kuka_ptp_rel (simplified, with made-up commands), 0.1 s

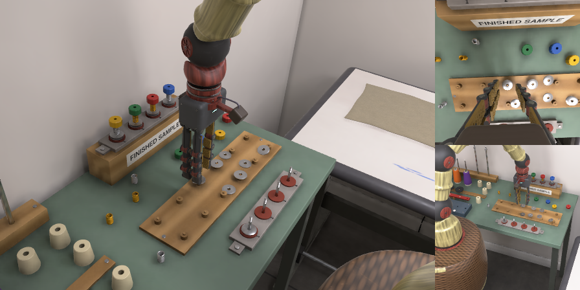R joints 22 18 35 95 0 32 -24, 523 -201 58, 0 0 -100, 3 -100 0, 40. Torso joints 253. Camera 147 349 623, 42 -68 -60, -82 -57 7

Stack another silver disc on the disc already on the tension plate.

PTP_REL {A1 0.01, A2 0.57, A3 0.25, A4 -0.25, A5 0.00, A6 -0.58, A7 -0.01}
